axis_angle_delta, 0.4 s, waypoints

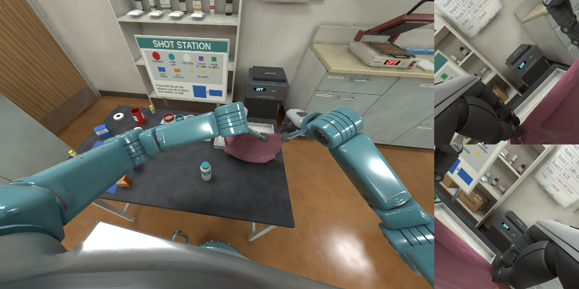R 540 -142 222, 22 4 -98, 96 15 22, 0, tips 15 37 126, 21 50 126, 5 50 127. L 521 24 218, 21 0 -98, -98 0 -21, 0, tips 14 -38 126, 22 -49 125, 6 -48 125. Base. Camera 125 17 608, 61 14 -78, 22 -98 0

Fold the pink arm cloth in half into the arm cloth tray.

right position: -4.0 -0.4 -3.2; rotation: -0.21 0.98 0.00 2.1; gripper: 0.0; thumb: 0.5 3.9 -2.0; index: -0.3 -2.4 -1.3; middle: 0.0 -1.6 -0.9
left position: -4.0 -0.3 -3.1; rotation: 0.12 0.99 0.02 1.9; thumb: 0.5 -3.9 -2.0; index: -0.4 2.5 -1.3; middle: -0.1 1.0 -0.6
base: 0.0 0.0 0.0
